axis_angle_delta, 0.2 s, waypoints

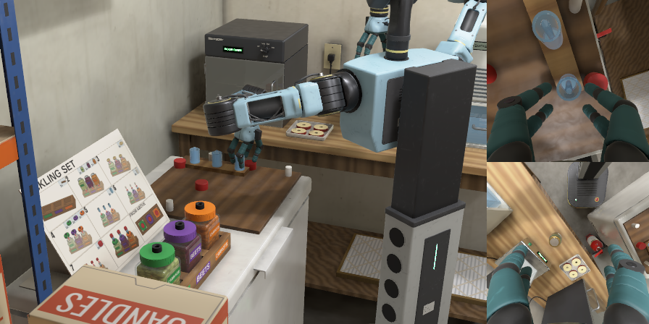R 348 -219 358, 0 0 -100, 0 100 0, 112, tips 19 -66 131, 19 66 131, -19 66 131, -19 -66 131. L 432 251 67, 17 4 -99, 27 -96 0, 46, tips 19 31 131, 19 -31 131, -19 -31 131, -19 31 131. Base. Camera -1202 1355 905, 76 -51 -40, -56 -83 0

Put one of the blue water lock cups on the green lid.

right position: 0.0 0.0 0.0; rotation: -0.98 -0.21 0.00 0.1
left position: 0.0 -0.1 0.0; gripper: 3.7; thumb: 0.0 -0.4 0.0; index: 0.0 0.4 0.0; middle: 0.0 0.4 0.0; ring: 0.0 -0.4 0.0
base: 0.0 0.0 0.0
